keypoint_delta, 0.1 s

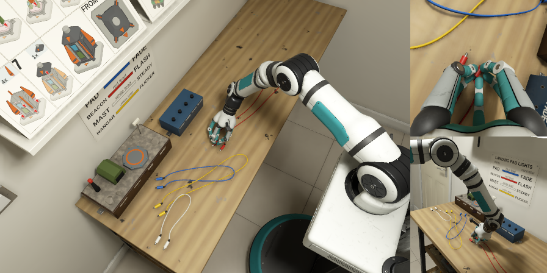R 9 1170 722, -36 83 -44, -57 18 80, 17, tips 0 -16 147, 17 -6 147, 10 14 147, -9 14 147, -16 -6 147. Base. Camera 1190, -3 84 54, 100 4 0

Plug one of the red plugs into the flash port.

R501504501498500504503499497t500504500i495501500m498497500r499500500l502502500 B500500500
